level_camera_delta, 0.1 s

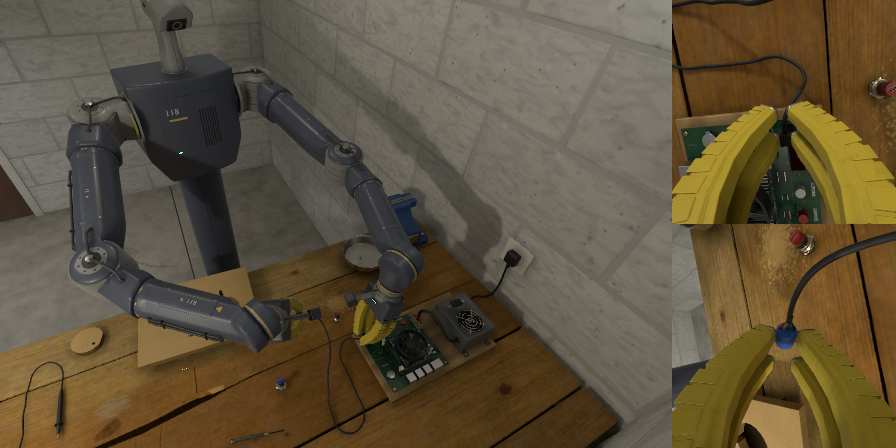R -74 797 526, 24 76 60, 9 60 -80, 16. L 109 815 482, -27 94 -22, -44 8 90, 8. Camera 871, 3 67 74, 100 -4 0

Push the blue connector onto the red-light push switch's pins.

R515499503497483471484 L500500500500500500492
